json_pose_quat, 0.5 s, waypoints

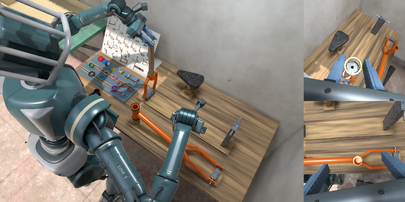R 326 -439 307, 41 7 -91, 18 -98 0, 110. L 511 -99 455, 28 -64 -71, -92 -39 0, 38. Base. Camera -114 -582 1106, 45 35 -82, 61 -79 0
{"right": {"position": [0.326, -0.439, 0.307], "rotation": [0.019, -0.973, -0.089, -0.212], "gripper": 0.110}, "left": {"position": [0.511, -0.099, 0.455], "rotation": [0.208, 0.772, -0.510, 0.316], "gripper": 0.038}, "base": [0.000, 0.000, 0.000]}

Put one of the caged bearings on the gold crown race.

{"left": {"position": [0.510, -0.098, 0.322], "gripper": 0.032}}
